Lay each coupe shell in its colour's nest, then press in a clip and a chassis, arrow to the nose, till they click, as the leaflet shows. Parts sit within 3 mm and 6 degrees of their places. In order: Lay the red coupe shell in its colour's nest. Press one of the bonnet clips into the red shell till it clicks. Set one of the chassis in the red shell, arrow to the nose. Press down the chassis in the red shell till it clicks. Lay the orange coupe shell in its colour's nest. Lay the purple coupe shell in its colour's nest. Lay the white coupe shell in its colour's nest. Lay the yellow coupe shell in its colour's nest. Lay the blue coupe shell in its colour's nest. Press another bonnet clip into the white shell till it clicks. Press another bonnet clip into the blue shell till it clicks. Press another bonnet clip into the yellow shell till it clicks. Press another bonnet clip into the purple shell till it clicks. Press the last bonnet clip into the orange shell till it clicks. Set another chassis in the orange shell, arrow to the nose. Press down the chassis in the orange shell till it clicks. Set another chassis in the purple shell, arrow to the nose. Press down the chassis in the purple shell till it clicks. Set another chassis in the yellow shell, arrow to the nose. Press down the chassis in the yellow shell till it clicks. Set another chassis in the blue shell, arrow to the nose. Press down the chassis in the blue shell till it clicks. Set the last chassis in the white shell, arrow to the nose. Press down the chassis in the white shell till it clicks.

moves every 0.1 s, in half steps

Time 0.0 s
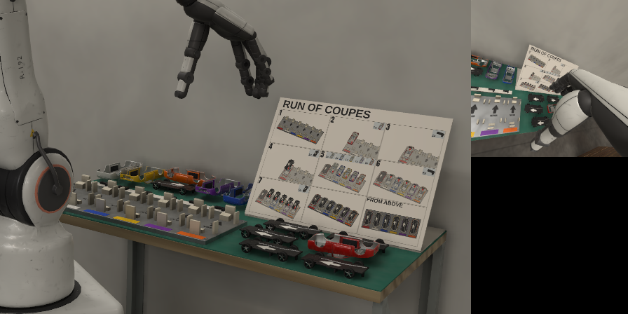C513 R495555627500600500585500552136t521485675i530648677m506649678r482650673l460647646e417494516

R500498498
B501505500
B502518500
B503534500
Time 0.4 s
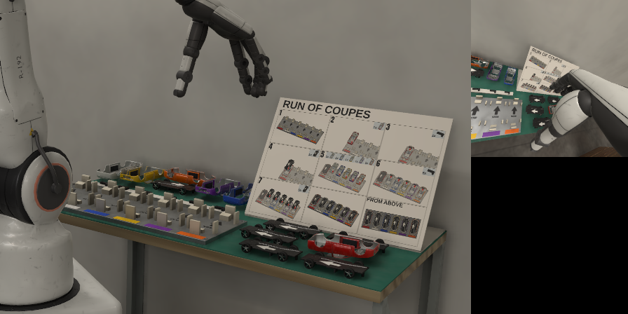C513 R493554631500600501585500552136t521485675i530648677m506649678r482650673l460647646e416494519

B505546500
B505549500
B505546500
B504536500
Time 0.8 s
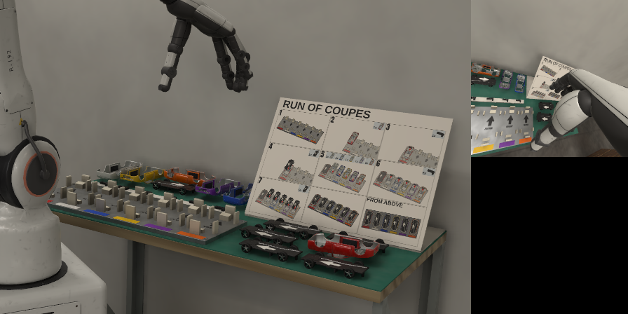C513 R484555651500600500585500552136t521484675i530648677m506649678r482650673l460647646e407494537

B502520500
hold
R502498492
hold
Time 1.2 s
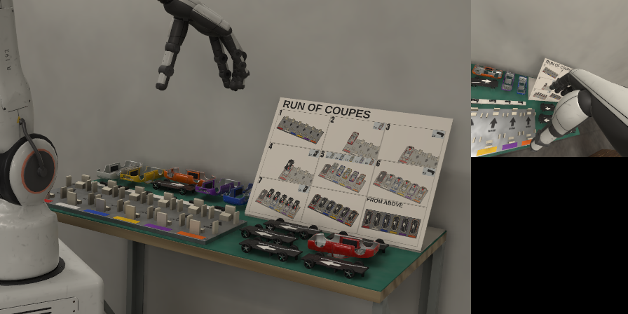C513 R483554652500600500585500552136t521484675i530648677m506649678r482650673l460647646e405494541

hold
hold
hold
hold
R500504498
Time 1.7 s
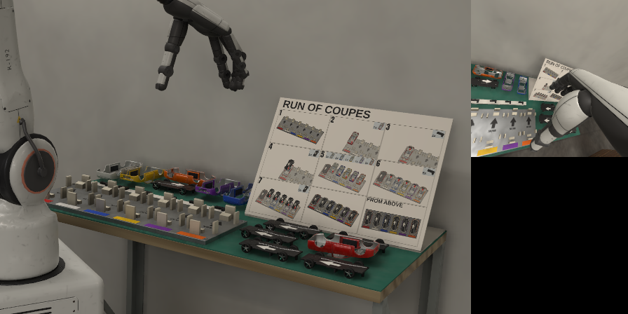C513 R483555653500600500585500552136t521484675i530648677m506649678r482650673l460647646e405494542

R500516498e500516500
R500532498e500534500
R500544498e500544500
R500550498e500542500
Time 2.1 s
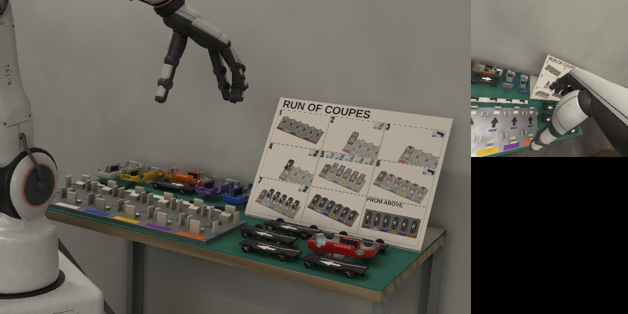C513 R483563653500600500585500552136t521484675i530648677m506649678r482650673l460647646e405500542

R500548498e500542500
R500544498e500542500
R500538498e500542500
R500534498e500542500
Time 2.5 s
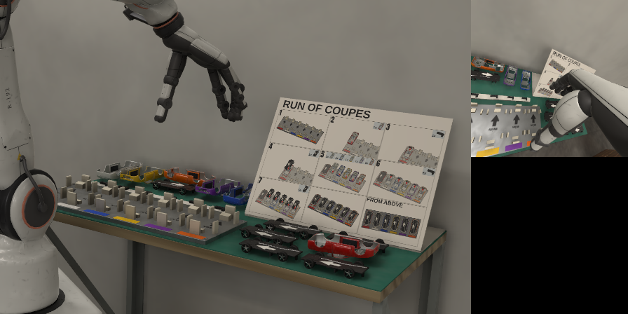C513 R483572653500600500585500552136t521484675i530648677m506649678r482650673l460647646e405509541

R500522498e500538500
hold
hold
hold
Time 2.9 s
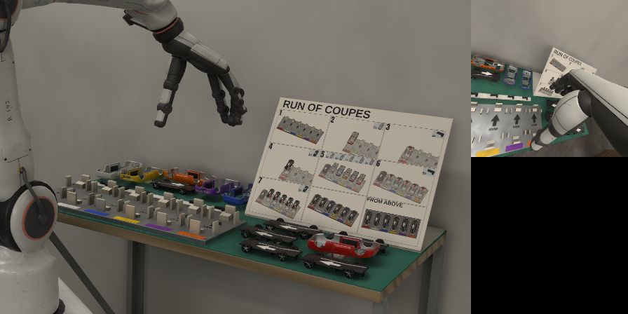C513 R483574653500600500585500552136t521484675i530648677m506649678r482650673l460647646e405514541

hold
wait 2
Ri498500500m500482499r500493501l500499500
Ri495500500m500444486r500461498l502479508
Ri493500499m502421452r502417467l507436502
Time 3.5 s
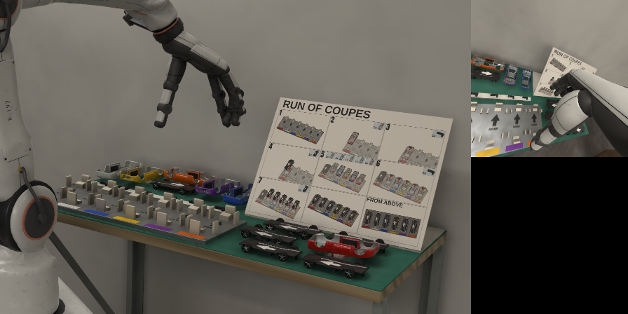C513 R483574653500600500585500552130t521485675i528648677m505623675r482635674l461641649e405514541

Ri494500499m503439433r503420431l510413467
Rm503473447r502458432l507437434
Rr501493461l502477444
Rm500499494r501500487l500500472
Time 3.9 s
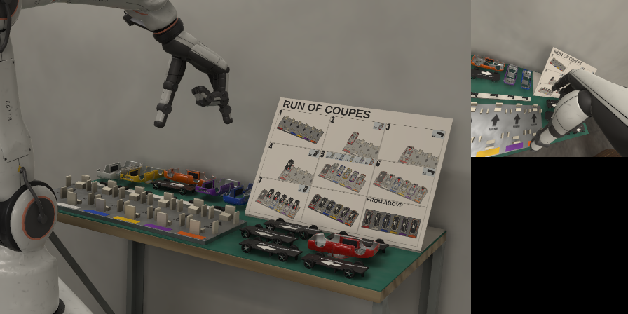C513 R483574653500600500585500552099t521484675i522648676m509562607r485558600l469553593e405514541

Rr501499494l501500495
R502500498t500502501i500491502l501501496
R519508489500502500500t500507501i500485502r500500498
R539518478500508500500t500512501i500483501
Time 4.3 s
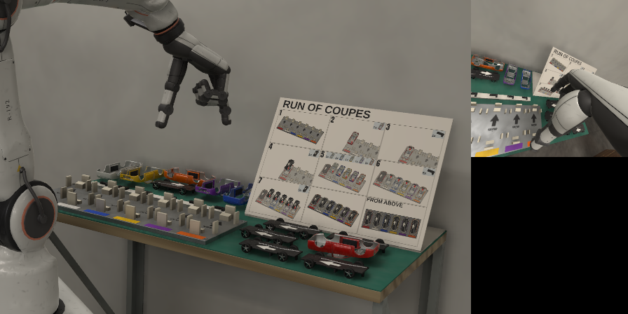C513 R484575652500600500586500552093t522486676i522639678m508562606r486557594l470555585e405514542

R564532466500530498500t500514501i500487500
R581542457498554496500i500488500
R583542455498568494500i500486500
R579538459499574490500t500503498i500487500
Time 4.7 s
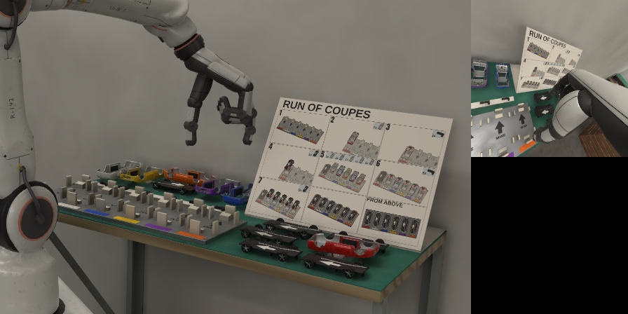C513 R500583644501600500598499520069t522501677i522620678m508562606r486557594l470555585e408513548

R571534462499578490500t500508499i500488500
R564532466499576490500t500511500i500495500
R562530468499576490500t500512500i500495500
R560530470499576490500t500512500
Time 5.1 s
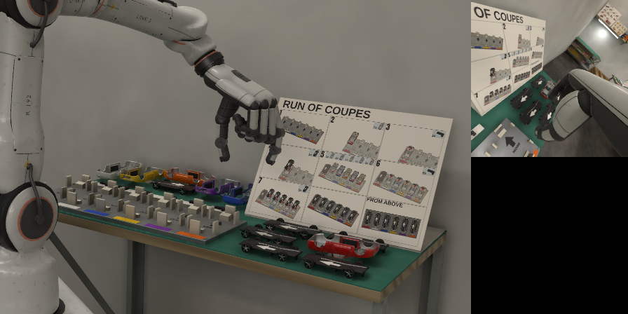C513 R515590636506600499593494463052t522512677i522610678m508562606r486557594l470555585e418513562

R558530470499576490500t500511500
R558530470501576490500t500502500i500498500
R560530470503576490500t500512499i501485498m500500497r500500497l500500498
R560530468503574490500t500503500i500499500m500500499r500501500l501500500
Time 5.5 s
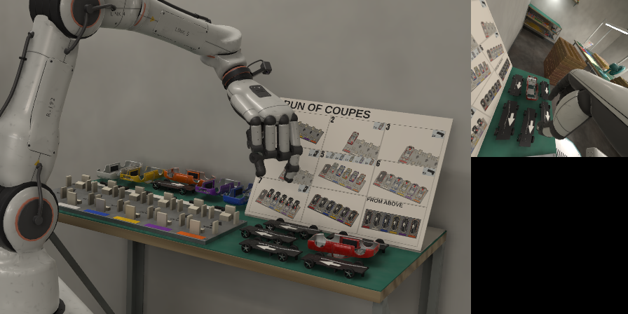C513 R528597630511599496557490418039t522522676i522604678m508562605r486557593l470555584e432518578

R560532468505574490500i499502500r500500501
R562532466505574488500t500499500i499508501m500500502l500500501
R568534464507574488500
R573538462509574491500
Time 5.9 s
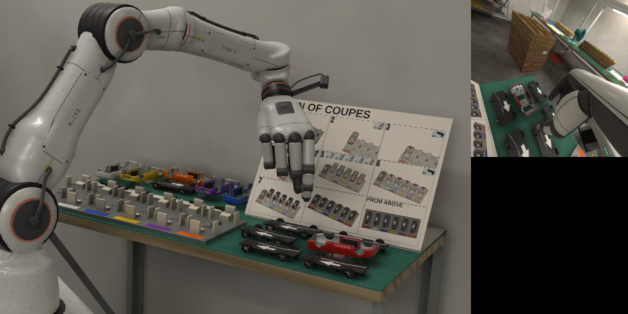C513 R542604623516599493504493400037t522525676i522607678m509561605r486557594l470555585e451529590

R577542457509570491500
R577544457509562491500
R560542466506540492500
R537536478502516496500
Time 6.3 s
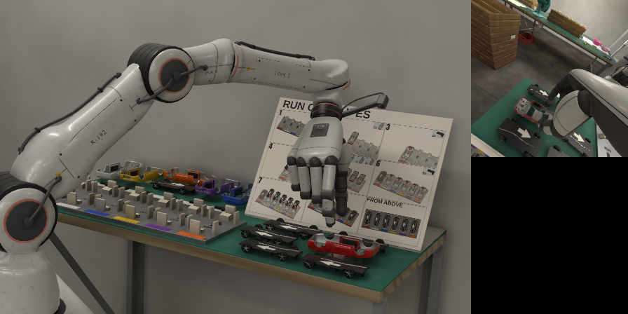C513 R558613614518598491460499409037t522526676i522607678m509561606r486557594l469555585e470546594

R515518491500504496500
hold
R498498500
hold
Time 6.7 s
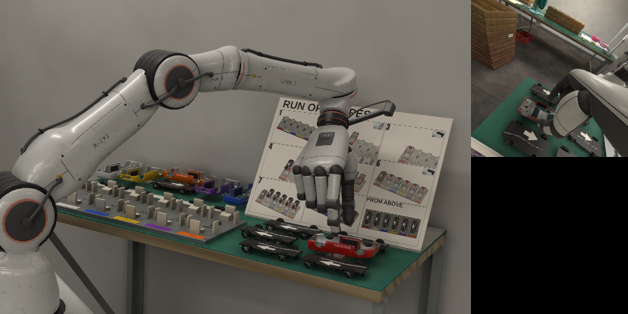C513 R560616613519598491458500409037t522526676i522607678m509561606r486557594l469555585e471547594

R500500498
R500506498
R498516498502500500500
R498522500
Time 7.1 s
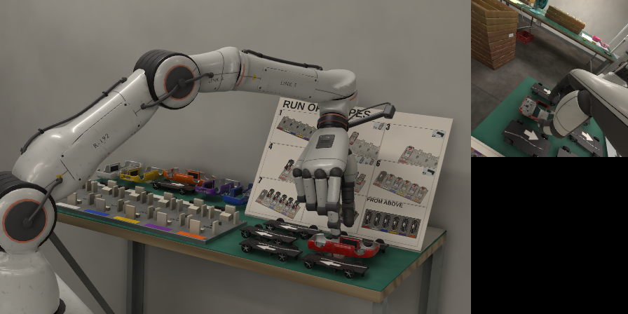C513 R560618613519598491458500409037t522526676i522607678m509561606r486557594l469555585e472547593

R498522500
R498522500
R500518498
R500512498
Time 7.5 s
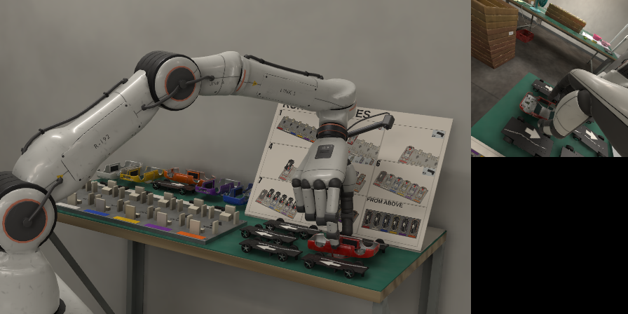C513 R560623613519598491458500409037t522526676i522607678m509561606r486557594l469555585e472548594

R498510498
hold
hold
hold
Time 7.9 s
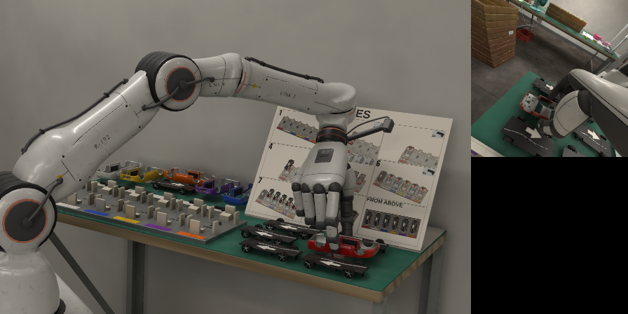C513 R560625613519598492458500409037t522526676i522607678m509561606r486557594l469555585e472548594

hold
hold
R498496496
hold
hold
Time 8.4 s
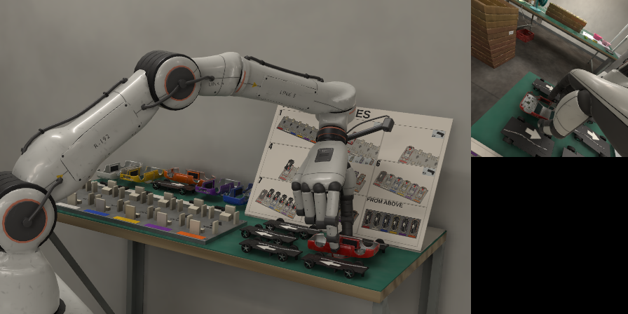C513 R560624613519598492458500409037t522526676i522607678m509561606r486557594l469555585e472548594

hold
Rt500505500i500495500
hold
Rt500505500i500495500
Rt499500500i500499500
Rt500506499i500493499m500500498r500500498l501500498
Rt501514498i501486497m500500495r500500496l501501496
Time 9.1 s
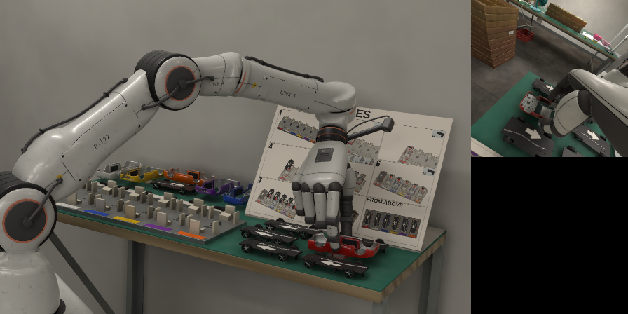C513 R560624613519598492458500409032t521529676i522604678m509561605r486557594l470555584e472548594

Rt502519497i502481496r500500496
Rm500500495r500500496l501501496
R498488500t501519496i502482496m500500495r500500496l501501496
R498464500r500500496
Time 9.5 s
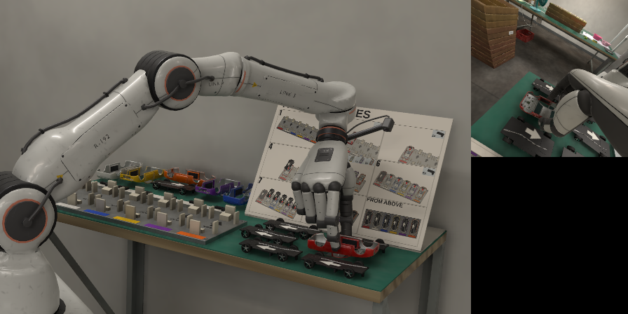C513 R560624613519598492458500409030t522530676i522602678m509561598r486557588l470557579e472548594

R488440505500496500500m500500496r500501496l500501497
R463426518500494502500m501500496r500501496l500501497
R434432532500490502500
R409460546500484502500m500501496r499501496l500501497
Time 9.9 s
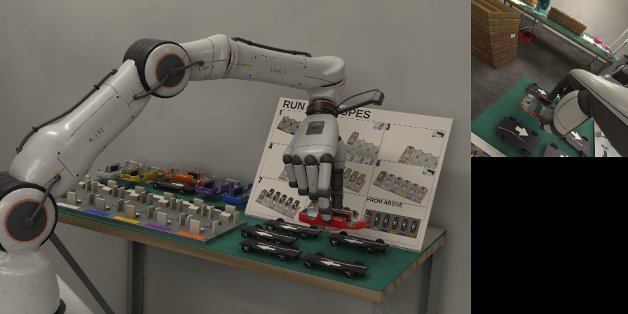C513 R552610617519598493462501407030t521531676i522602678m509562593r486558583l470558575e465540593

R395488551498480502500
R392498555498478504500
R390498555500474506500m500502498r500502499l500501499
R392498553500472506500
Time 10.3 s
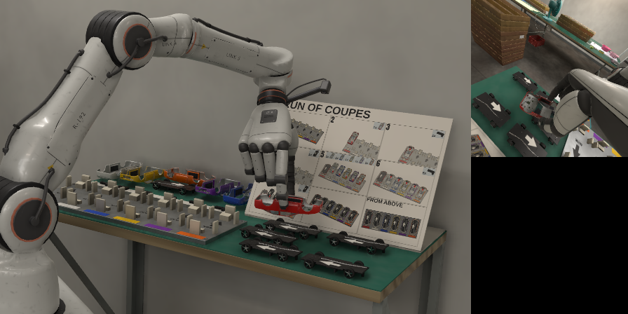C513 R529608629518598496479499402031t521531676i522602678m509563590r486559580l469559573e449529592

R392498553500472504500
R392498553500470504500r499502499
R392498553502468504500
R392498553502466504500
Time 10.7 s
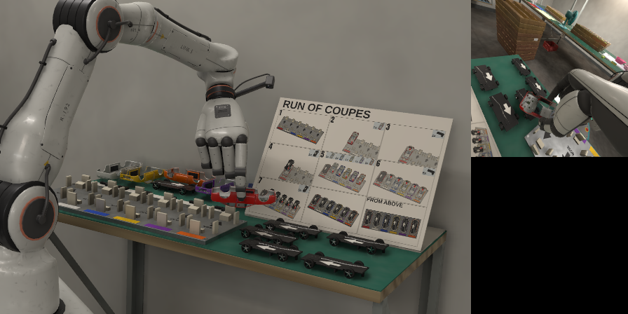C513 R506608642518598500503499400031t521531676i522602678m509564589r485561579l469560572e435523590

R392498553502466504500
R392498553502466504500
R395496551502466504500
R394496553502464502500
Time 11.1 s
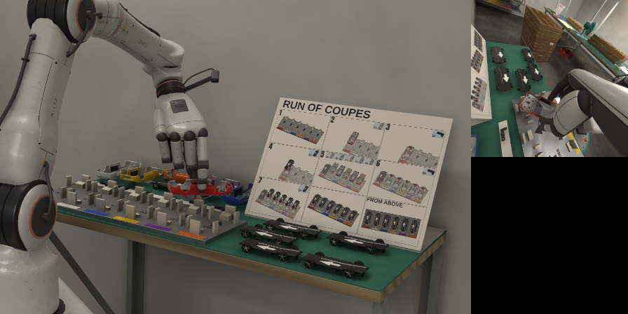C513 R482608654516599504529499404031t521531676i522602678m509564589r485561579l469560572e425520587

R396498554502464502500
R392498553502464502500
R394498553502466502500
R394498553504466502500
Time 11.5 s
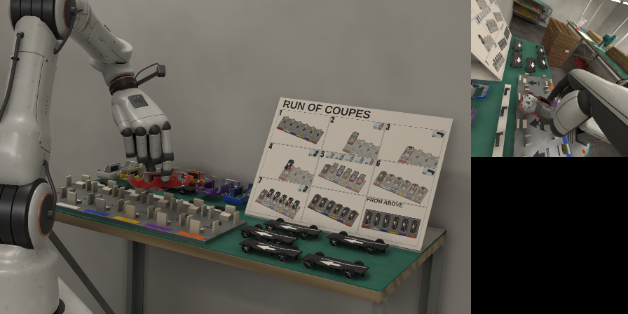C513 R459608666514599508553499415031t521531676i522602678m509564589r485561579l469560572e417519587

R394498553504466500500
R396498554504468500500
R394498555504470500500
R394498555504472500500
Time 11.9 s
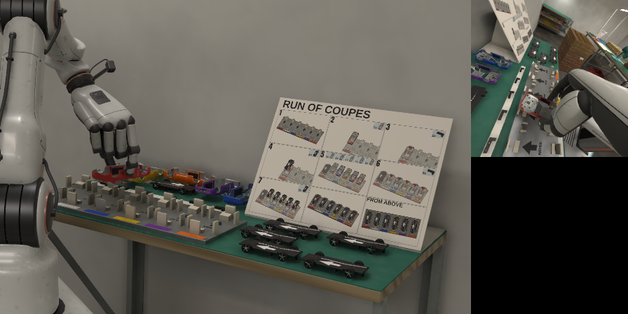C513 R439608677513598512570500429031t521531676i522602678m509564589r485561579l469560572e410520590

R394498555504472500500
R396498556502474500500
R398504556502478500500
R405514552504482500500
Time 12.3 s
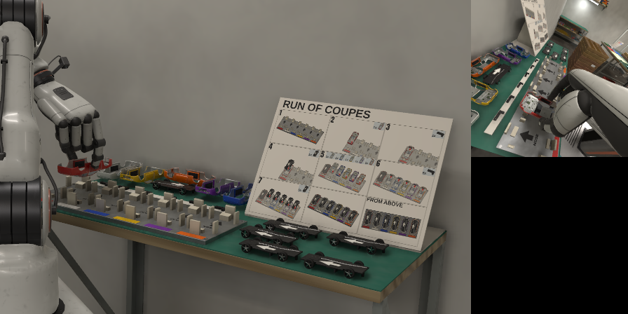C513 R412609691512598515584499445031t521531676i522602678m509564589r485561579l469560572e401524597

R425526541504486500500
R459538521
R490534507
R502516502
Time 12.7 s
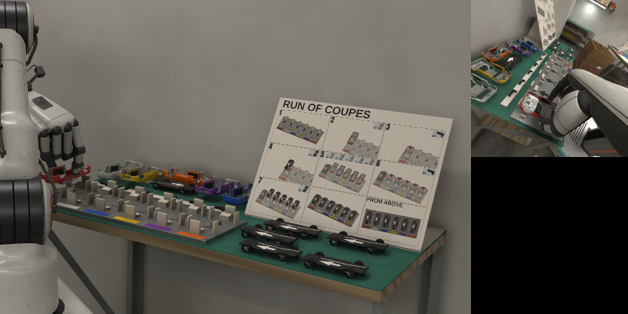C513 R401616697512598517587498450031t521531676i522602678m509564589r485561579l469560572e396529603

hold
hold
hold
hold
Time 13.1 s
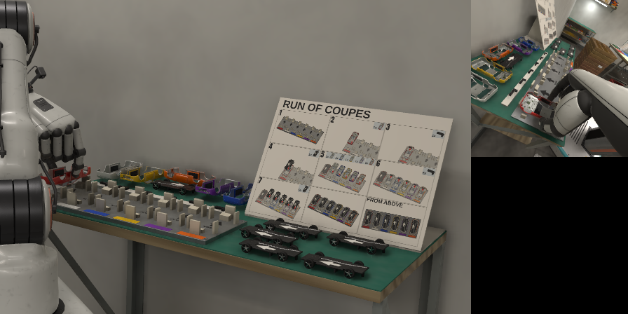C513 R401616697511598518587499450031t521531676i522602678m509564589r485561579l469560572e396529603

Rt503519496
R504498498
hold
hold
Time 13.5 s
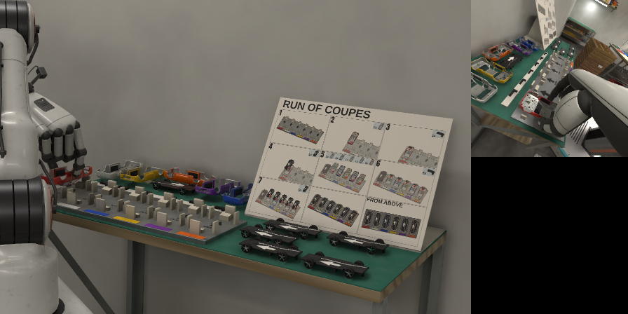C513 R402616697511598518587500450031t522531676i522602678m509564589r485561579l469560572e396529603

hold
R500508500
R500518498500498500500
R502522498
R502516498t501519496
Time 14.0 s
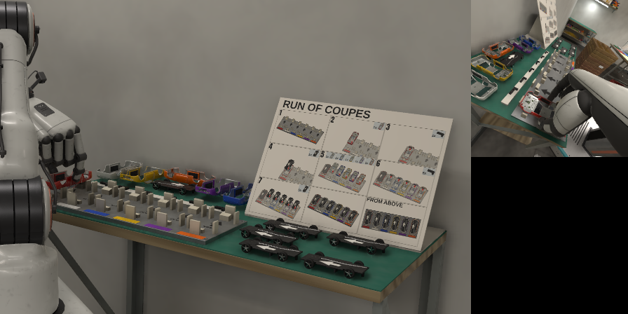C513 R402620697511598517587499451031t523531676i522602678m509564589r485561579l469560572e396529603

R500512498
R500510498
R500506498
hold
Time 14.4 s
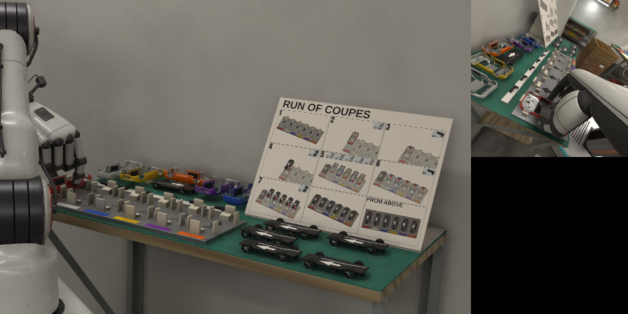C513 R402622697511598518587500451031t522531676i522602678m509564589r485561579l469560572e396529604

hold
Rt500509499i501491499
Rt500499500i500499500
Ri500501500
Rt500499500i500501500
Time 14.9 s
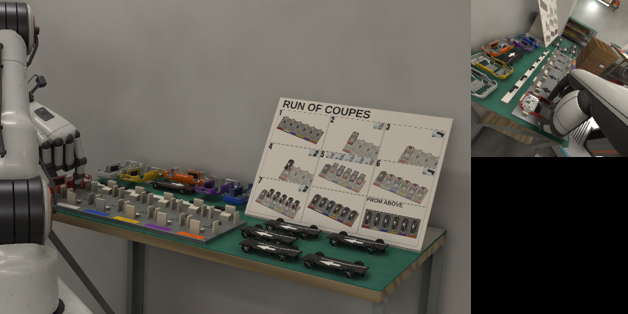C513 R402622697510598518587500451034t522529676i521604678m509564589r485561579l469560572e396529604

Rt500498500i500502500
Rt500498500
Rt500498500
Rm500499503r500499502l500499502
R502486498m500498509r500498506l501497504
